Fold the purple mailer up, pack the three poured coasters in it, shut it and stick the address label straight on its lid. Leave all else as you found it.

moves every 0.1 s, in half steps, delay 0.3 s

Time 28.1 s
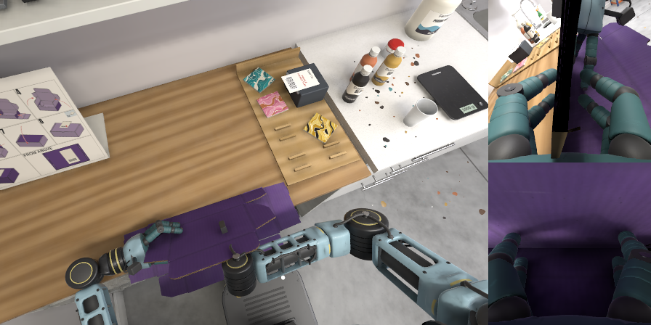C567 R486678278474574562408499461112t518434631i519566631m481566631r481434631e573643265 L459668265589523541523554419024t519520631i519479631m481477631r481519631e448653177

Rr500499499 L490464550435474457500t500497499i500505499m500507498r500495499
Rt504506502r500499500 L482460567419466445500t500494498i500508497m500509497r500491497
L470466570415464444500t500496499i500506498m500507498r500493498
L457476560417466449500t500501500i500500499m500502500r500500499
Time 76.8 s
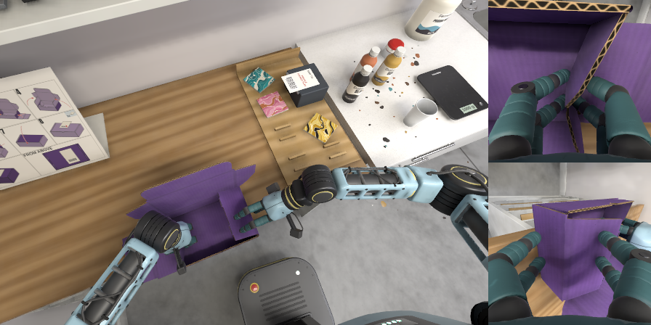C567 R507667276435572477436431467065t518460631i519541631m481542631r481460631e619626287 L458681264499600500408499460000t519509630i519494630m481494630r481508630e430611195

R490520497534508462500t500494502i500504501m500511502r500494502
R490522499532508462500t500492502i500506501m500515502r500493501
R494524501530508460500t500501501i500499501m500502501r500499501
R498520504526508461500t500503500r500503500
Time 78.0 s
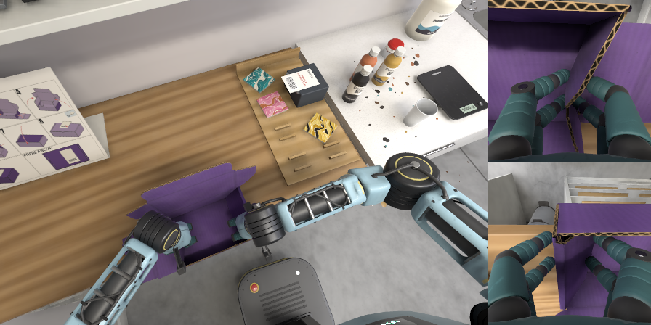C567 R506675276488598518409496460045t518475631i519535631m481528631r481474631e585616288 L458681264499600500408500460000t519508630i519494630m481494630r481508630e430611195

R509500505495498509500t500506498i500489498m500488497r500508497
R509500507i500492499m500490498r500506499
R505500505498500502500t500503500i500493499m500491498r500505499
R502500504500500498500t500504500i500493499m500490498r500505499
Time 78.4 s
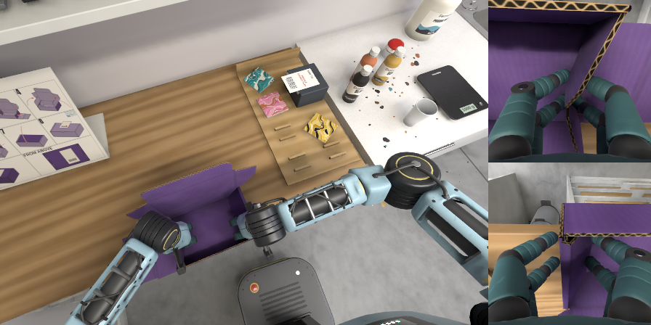C567 R507675276488598518409496459036t518480630i519532631m481526631r481480630e586616289 L458681264500600500408500460000t519508630i519494630m481494630r481508630e430611195

R500498502502502496500t500505499i500492498m500489497r500506498
R500496502502502496500t500506499i500491498m500488497r500507498
R498496502502502496500t500506499i500490498m500487497r500508498
Rt500505499i500490498m500487496r500509497
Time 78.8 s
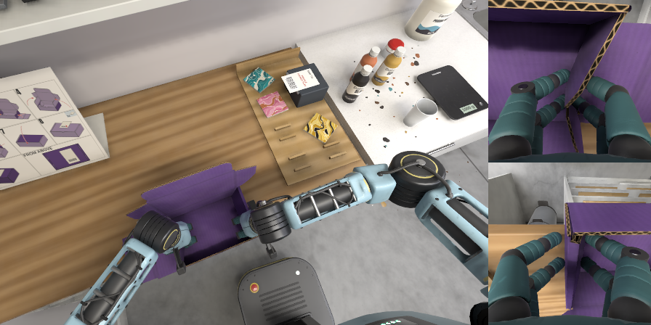C567 R508675277486598517409494459025t518484629i519525630m481521630r481486629e588616289 L458681264500600500408500460000t519508630i519494630m481494630r481508630e430611195

Rt500506498i500490497m500486495r500512496
Rt500508498i500492498m500486495r500513495
Rt500508497i500493498m500487495r500515494
Rt500508497i500494498m500487495r500515493
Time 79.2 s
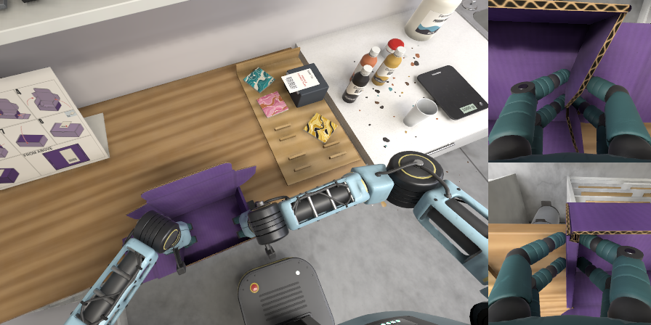C567 R508674277489598518408497460011t518489629i519517629m481514630r481489629e587616289 L458681264499600500408500460000t519508630i519494630m481494630r481508630e430611195

Rt500509496i500492497m500485493r500515493
R496502500502504496500i500491497m500484493r500516492
R494506501503506492500t500507497i500493498m500485494r500514493 L500522500t500494498i500508496m500508496r500491496
R494506499503506492500t500505498i500496499m500488495r500512495 L500510500t500498500i500503499m500503499r500496499
Rt500504498i500499500m500490496r500510496 L500492500t500501500i500499500m500499500r500501500
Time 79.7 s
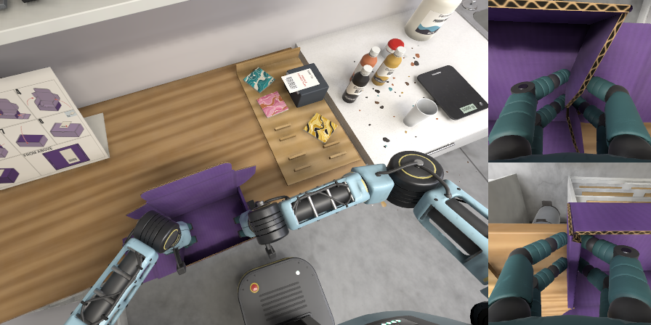C567 R508674277489598518408497460005t518492629i519513628m481512629r481491629e587616289 L458681264499600500408500460000t519509630i519494630m481494630r481508630e430611195

Ri500501500m500492497r500508496 L500450500t500503500i500497500m500497500r500503500
Rt500504499i500502501m500494498r500508497 L502406502t500505500i500495500m500495500r500505500
Rt500503499i500502501r500507497 L513376507505500493500t500517500i500482500m500482500r500516500
Rm500494498 L530376517509502487500t500521500i500479500m500480500r500519500
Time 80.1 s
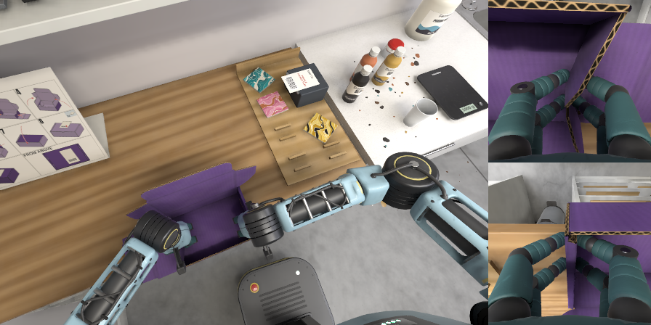C567 R508675277493598520407501462005t518491629i519513628m481512629r481491629e584616288 L458680264499600500408499460001t519509631i519493630m481493630r481509631e430611195

Rt500502499m500494498 L555406536514504478500t500516500i500483500m500483500
Rm500494498r500506497 L579444555519504472500t500506500i500491500r500509500e504508536
L597480571522504467500m500496500
Rt500501500 L606502578524504465500r500501500
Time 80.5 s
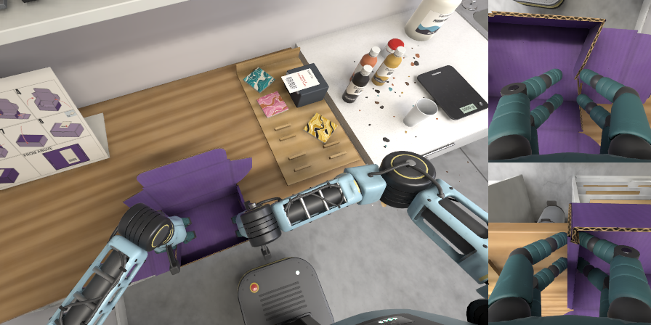C567 R507675277493598520407501463007t518492629i519515629m481512630r481491629e584616288 L459663265502600503408503461028t519524631i519480631m481480631r481521631e428605194

Rm500495498r500506498 L610514578524504465500
L607520574524504467500
L598530561518502478500
L584538544511502487500
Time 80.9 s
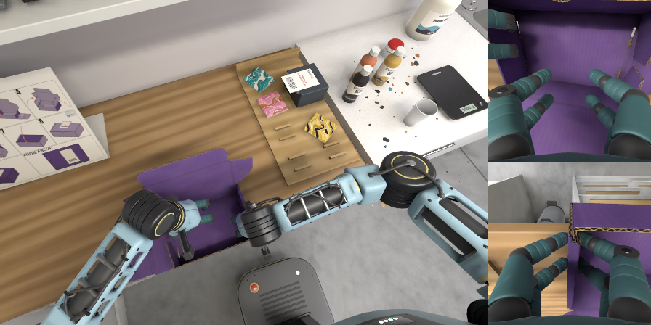C567 R507675277493598520407501463007t518492629i519515629m481513630r481491629e584616288 L473657277519597514409523464043t519530631i519471631m481471631r481529631e429609201

L557532525
Rr500505498 L532518512504500498500
hold
L504502500
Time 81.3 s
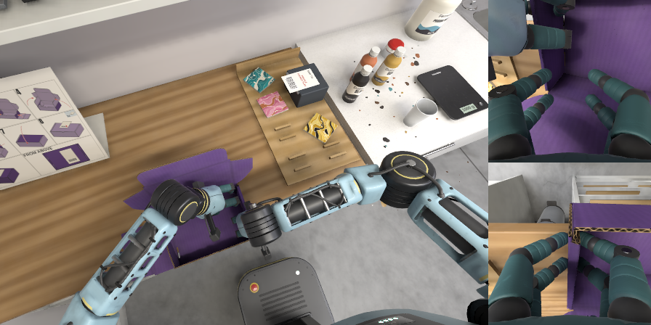C567 R507675277493598520407501463007t518492629i519515629m481513629r481491629e584616288 L490662288533592523413539469042t519530631i519471631m481471631r481529631e434617210

hold
hold
Rm500495499
hold
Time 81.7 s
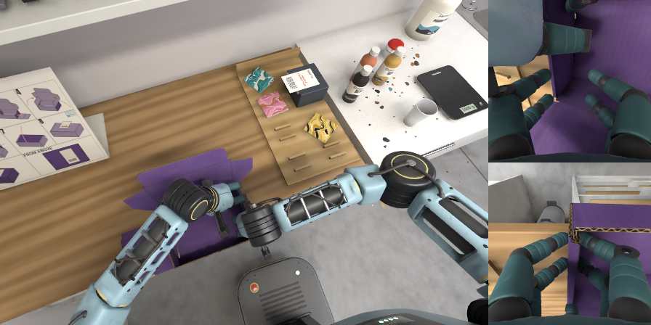C567 R507675277493598520407501463007t518492629i519516629m481513629r481491629e584616288 L494664290534591524414540470042t519530631i519471631m481471631r481529631e436620212

L504498496
hold
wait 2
L500504500500506500500
L498510500500510500500
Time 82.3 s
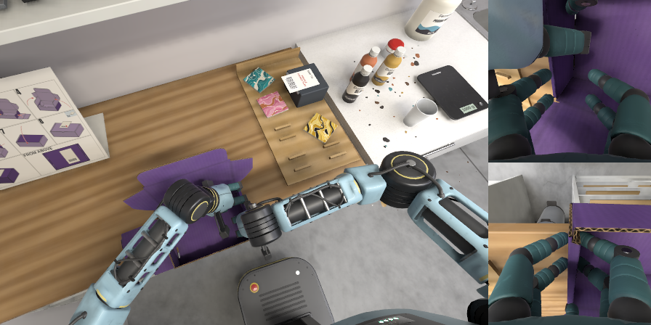C567 R507675277493598520407501463007t518492629i519516629m481513630r481492629e584616288 L494664290534591524414540470042t519530631i519471631m481471631r481529631e435619211

L498516500500510500500
L498518498
L498520498
L496522496
L496526496
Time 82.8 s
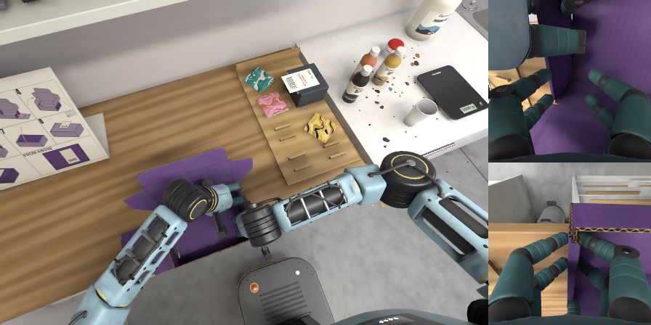C567 R507675277493598520407501463007t518492629i519516629m481513630r481492629e584616288 L493666290535591522413541473042t519530631i519471631m481471631r481529631e436620211

L496530496i500503501
L498530496i500506501
Rr500506497 L498530496i500509501
Ri500499499 L500528498i500512501
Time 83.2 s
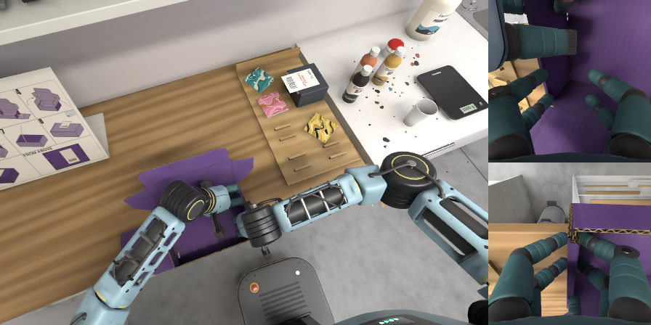C567 R507675277494598520407502463007t518492629i519516629m481513630r481491629e584616288 L492667290537590523413542475048t519530631i519466630m481470631r481529631e435620210

Li500515501m500506500
Li500518501m500508500
Li500520501m500510500
R500502500500500500500 Li500522501m500511500
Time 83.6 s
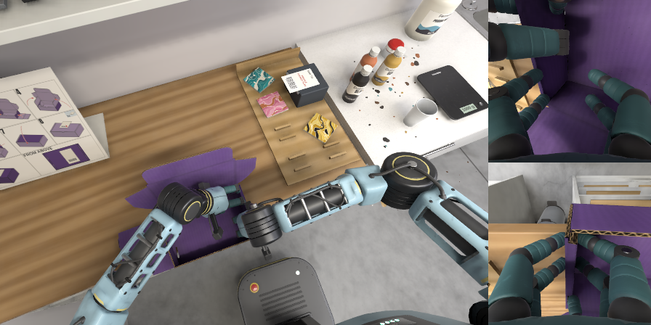C567 R508675277494598520407502463008t518492629i519516629m481513630r481491629e584616288 L492668289539589523414544475053t519530631i519460630m481465631r481529631e435620209

Li500524500m500512500
R498502498500504500500t500503498i500497499m500493497r500509496 L508512499i500527499m500507499
R496502496500510500500i500496498r500511495 L516484502i500530498m500499500
R493502495500512500500t500504498i500495498m500493497 L499460490499502510500t500510500i500520500m500486500r500510500
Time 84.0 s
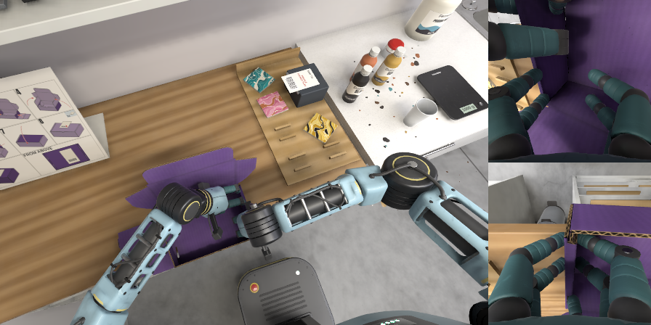C567 R508675277494598520407502463007t518492629i519515629m481512630r481490629e584616288 L492668289540589523414545475054t519530631i519460631m481468631r481529631e435620209

Rt500505498i500494498m500490496r500512495 L455444463
R502500496500500500500t500506498i500492497m500485494r500512495 L412440434500498504500t500509500i500500499
R505500493500490500500t500507497i500491496m500484493 L385452411504492496500i500486500r500505500
R507500493500486500500t500503499i500496499m500492497r500506498 L376470402505488489500i500483500
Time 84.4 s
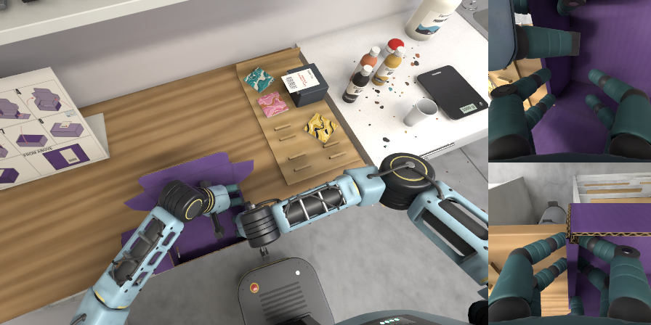C567 R507675277495598521406502467006t518492628i519514628m481514630r481492628e583616287 L493666289538590522413543474040t519531631i519475632m481472631r481531631e435620210

R507500495t500499500i500500499m500501500r500500499 L371484398504486485500i500485500
R506500497498494502500t500497500i500501500m500502500r500499499 L371490398504484483500i500491499m500499500
Rt500495500i500503500m500504500r500497499 L369492399504482483500e525354390
R498500496t500498500i500500499m500501500r500499500 L367498401506480481500e534388413
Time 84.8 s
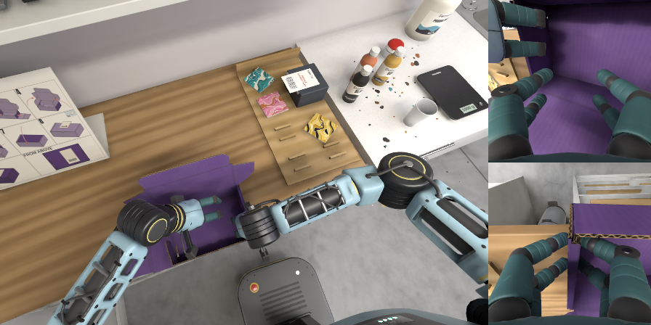C567 R507675277494598521407502464005t518493628i519515628m481513630r481492628e583616288 L476658277539589525415545472055t519540631i519469632m481461631r481539631e428605191

R491504493502500498500t500497500i500502500m500503500r500498500 L365506401507476477500
R482506500497500492500t500483502i500516501m500515500r500483502 L363520401509472473500
R478512517488500485500t500479503i500518503m500517501r500475503 L364530403511468471500
R475512531478502481500t500481502i500514502m500515501r500476502 L366538405510468469500
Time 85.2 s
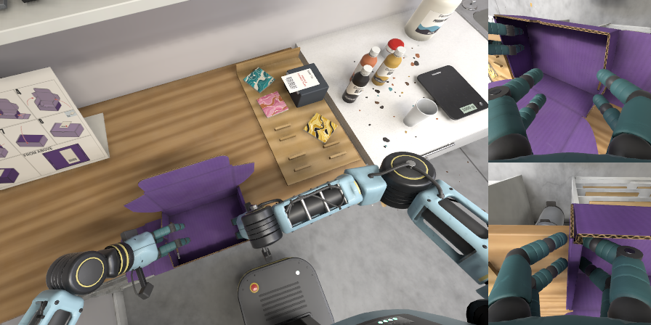C567 R507675276493598520408501462012t518489628i519518629m481516630r481490628e584616288 L455657260545584531423554466063t519540631i519460631m481460631r481540631e431581172

R476514539471502479500t500489501r500487501 L368540405510468469500e498548484
R482516532476502483500m500504500 L394532422509474475500e495554491
R490518517485500492500 L438520451506484485500
R499518506i500501500
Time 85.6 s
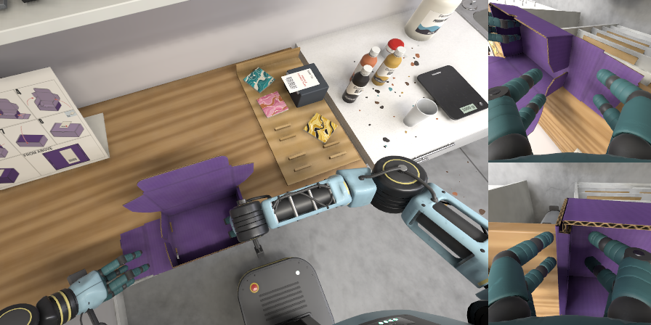C567 R504677278500599514408506462044t518471631i519532631m481530631r481470631e579616285 L432661243552573544440568458064t519540631i519460631m481460631r481540631e435577164

R504516502
R506514501
hold
Ri500501501
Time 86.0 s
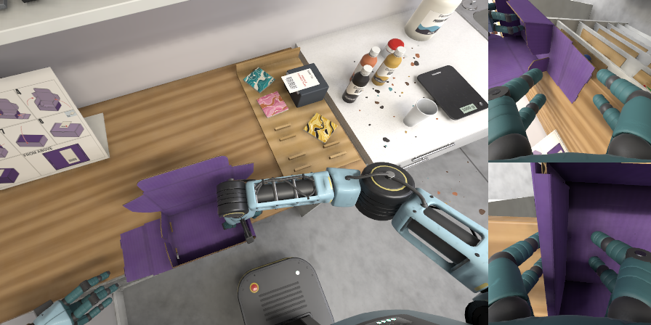C567 R501680282508600503408509462051t518466631i519533631m481533631r481466631e573616282 L418665233554564554454577455064t519540631i519460631m481460631r481540631e435584163

Rm500501501
hold
hold
hold
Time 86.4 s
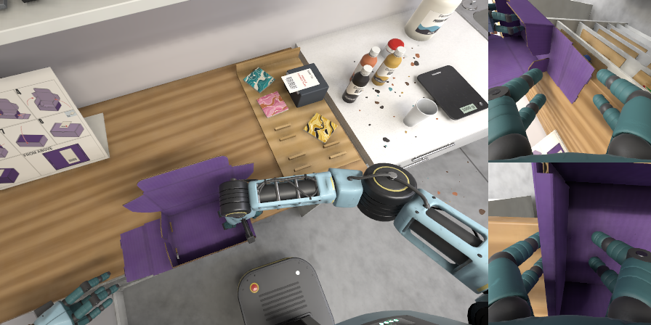C567 R501680282506600503408507461051t518466631i519533630m481533630r481466631e574616282 L418665233554564554454576455064t519540631i519460631m481460631r481540631e434584163

Ri500502502m500502502
L502498502
hold
Ri500503501m500503501
Ri500503501m500503501
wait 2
Ri500503501m500503501 L511542507500504500500
Ri500504501 L526582515500508500500
Rm500504501 L543592521
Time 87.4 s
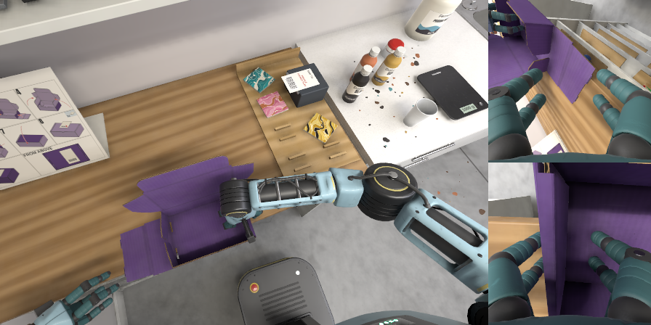C567 R501680282506600503408506461051t518466631i519533631m481533631r481466631e574616282 L418665233554565554454576455064t519540631i519460631m481460631r481540631e434584163

L553568522
L557528521500502500500e500512498
L553494522498504500500
L538462528498514500500
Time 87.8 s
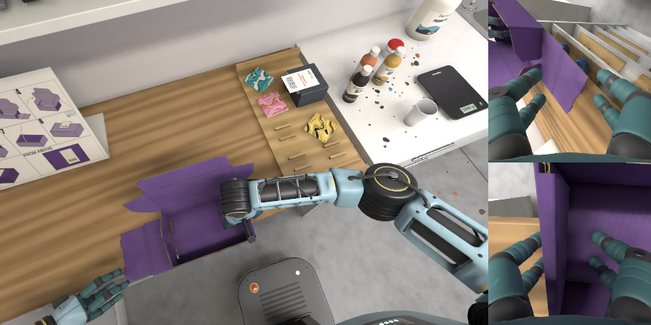C567 R501680282506600503408506461051t518466631i519533631m481533631r481466631e574616282 L421675235556564552453577457064t519540631i519460631m481460631r481540631e432588168

L524440535500524500500
Ri500504500 L526422547500536500500
Rm500504500 L539412556500542500500
L563408555500540500500r500499500
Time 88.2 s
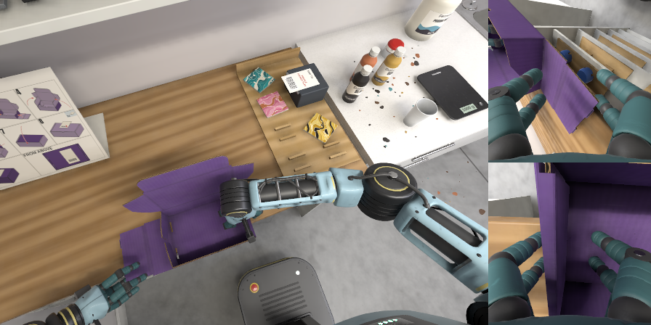C567 R501680282506600503408506461051t518466631i519534631m481534631r481466631e574617283 L430677239558564550452577458064t519540631i519460631m481460631r481540631e432589167

Ri500505501 L588410550500534500500
Rm500505501 L610422545502526500500
Rm500506501 L622438542502520498500t500498500r500498500
L603462536502514498500
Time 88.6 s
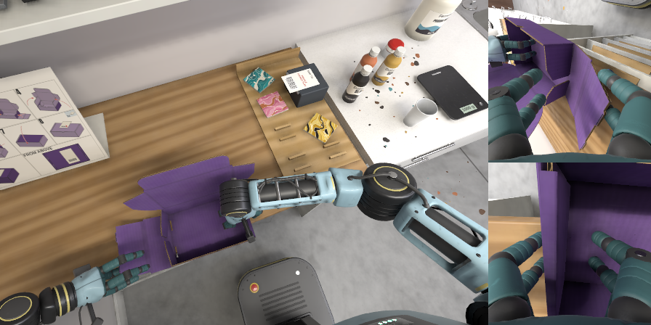C567 R501680282506600503408507461051t518466631i519534631m481533631r481466631e574617283 L436663247567565537443576469065t519541631i519460631m481460631r481541631e431589169

R504512496m500506501 L576480527r500499500
Rm500506501 L542492515t499498501
hold
Ri500504501m500507501 Lt499496501
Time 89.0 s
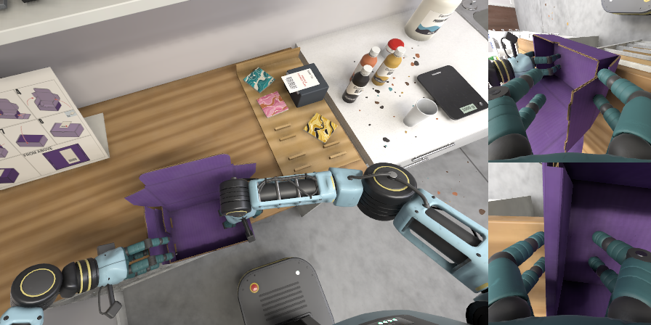C567 R501680283506600503408507462052t518466631i519535631m481533631r481466631e574617283 L454652255571565528439576476065t519541631i519460631m481460631r481540631e431589170

hold
Lt500494500
Rm500508501
Lt500493500
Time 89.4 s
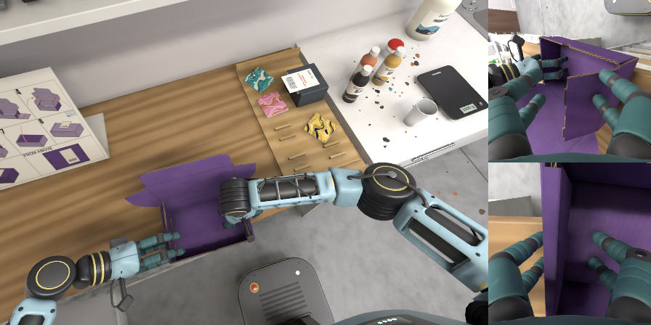C567 R501680283506600503408507462051t518466631i519534631m481533631r481466631e574617283 L458651256571565527439576477067t518543631i519460631m481460631r481540631e431589171

L492500497500496500500t500495500i500503500m500503500r500497500
Rm500509501 L469498490500490500500
L446496484500484502500t500495500i500505500m500505500r500495500
Ri500504502m500509501 L431496480500482502500t500495500i500505500m500505500r500495500
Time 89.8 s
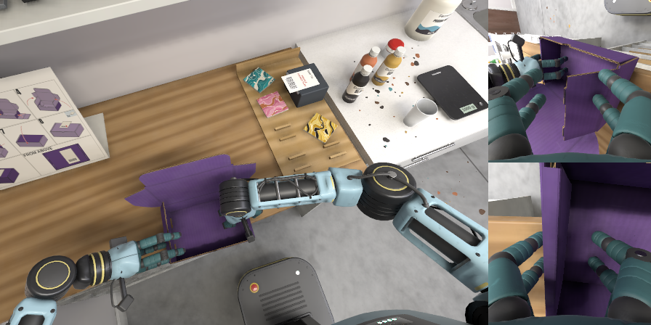C567 R501680283506600503408507462051t518466631i519534631m481533631r481466631e574617283 L458651256571565526439576477066t518542631i519460631m481460631r481540631e431589171

L427496478498482502500t500501500i500505500m500505500r500495500
L425496479498482502500i500505500m500505500r500495500
Rm500508501 L427498478498482502500i500505500m500505500r500495500
L427504478498480502500i500505500m500505500r500495500
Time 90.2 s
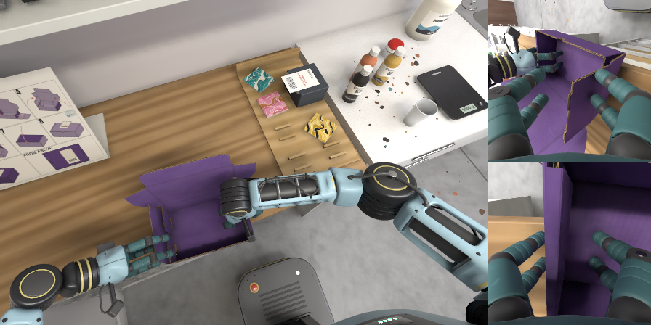C567 R501680283506600503408507462052t518466631i519535631m481534631r481466631e574617283 L451651255569566531440575473057t518537631i519464631m481464631r481536631e432588168

L427508480500480502500i500505500m500505500r500495500
L427512480500480502500i500505500m500505500r500495500
L427512480500480502500i500505500m500505500r500495500
L427514480500480500500i500505500m500505500r500495500
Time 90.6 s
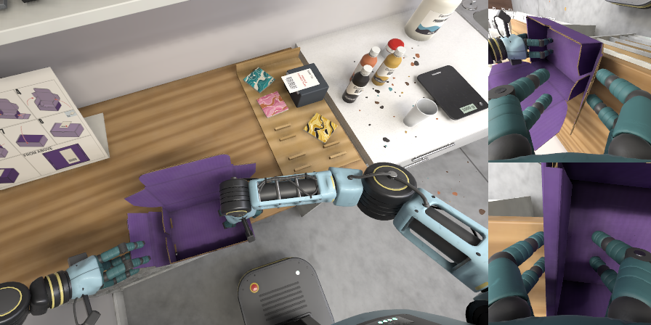C567 R501680283506600502408506462052t518466631i519534631m481535631r481466631e574617283 L438651251564567538443575466054t518539631i519469631m481469631r481531631e433586165

Ri500504501m500506501 L436522483500484500500i500505500m500505500r500495500
Rm500506500 L454538485500488500500i500505500m500506500r500495500
L475554491t500499500i500501500m500502500r500498500
Ri500504500 L489566493498496502500t500492499i500509497m500510497r500490497
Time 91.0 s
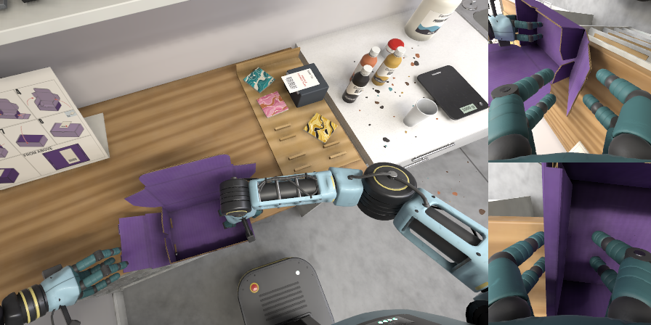C567 R501680283506600502408506462052t518466631i519534632m481535631r481466631e574617283 L425653248559567545447575460049t518539631i519475631m481475631r481525631e433586165

L515566504498504502500t500496500i500501500m500501500r500499500
L552556516498516502500t500488500
Rm500505501 L582542527500526502500t500497500i500499500m500498500r500502500
L598526531500532502500t500493499i500505498m500504498r500495498
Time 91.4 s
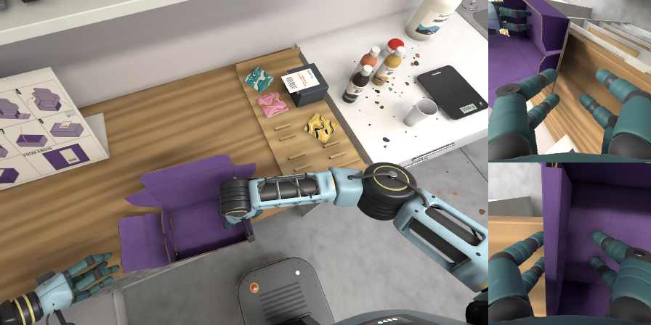C567 R501680283506600502408506462052t518466631i519534631m481536631r481466631e574617283 L419661246557566548450575457043t518538631i519479631m481480631r481521631e432588168

Ri500504501m500504501 L596512529504538502500t500497499i500504498m500504498r500496498
L585502522509542505500t500499500i500497500m500497500r500503500
L575494517511536505500t500507501i500483502m500483502r500517502
Rm500503501 L564488517509524505500t500509501i500480502m500480502r500520502
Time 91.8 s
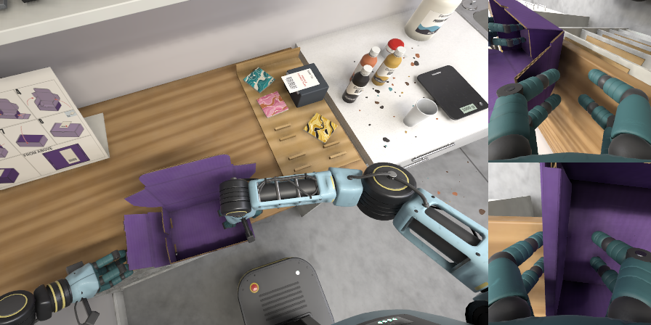C567 R501680282506600503408507462052t518466631i519534631m481536631r481466631e574617283 L430669249562567541444574463032t518530631i519481630m481481630r481519630e430591172

L558484515i500481501
L554482516t500509500i500478500m500486500r500514500
L546484515i500478500m500488500
Ri500508501 L536490514i500474500m500485500
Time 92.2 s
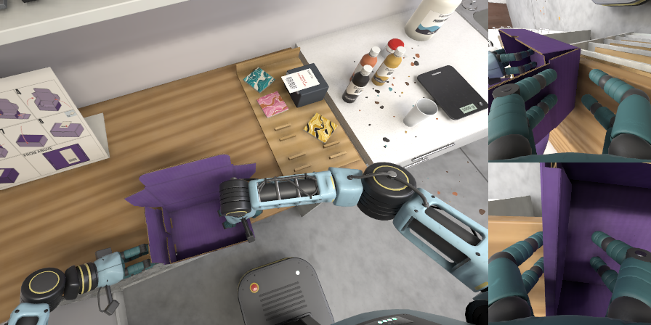C567 R501680282506600503408507462051t518466631i519534631m481535631r481466631e574617283 L443669253568567530436574479042t518533631i519474630m481472631r481528631e429593175

Ri500511502 Li500473500m500484500
Ri500514502m500512502r500502500 L517498510500498498500i500473500m500484500
Li500477499m500487500
Rm500510501r500504500 Lm500499500
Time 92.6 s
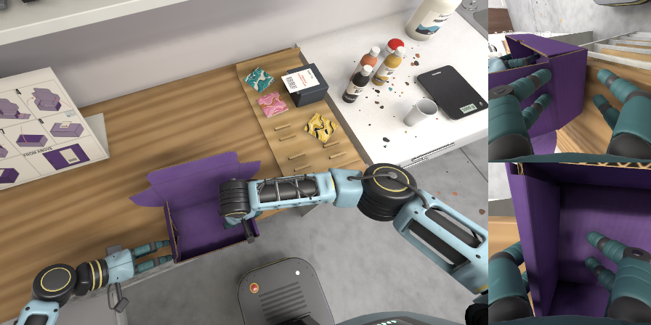C567 R501680282506600503408507462045t518466631i519527630m481528630r481464631e574617283 L449666254568567530435574481055t518541631i519470630m481467630r481540631e430592174

Ri500510501 Li500494499m500505500
Ri500511501 Li500499500
Rm500510501r500503500 L506504501498498504500t500498500i500505502m500504501r500497500
Ri500512501 L521506508497498508500t500494500i500515503m500508501r500491500
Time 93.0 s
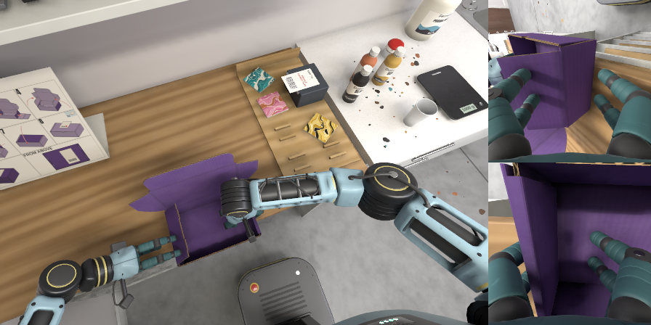C567 R502680282506600503408507461050t518466631i519532631m481532631r481465631e574617283 L451666256568567530436574482081t518542631i519445630m481452631r481541631e430592175

Rm500511501 L531510510494498517500t500489499i500523502m500514500r500482498
Rr500504500 L533514510491498527500t500484497i500531499m500523497r500476496
Ri500513501 L525516509490498537500t500489498i500522498m500518497r500484497
Rm500511501 L517516504495496543500t500507501i500503499m500496500r500511501
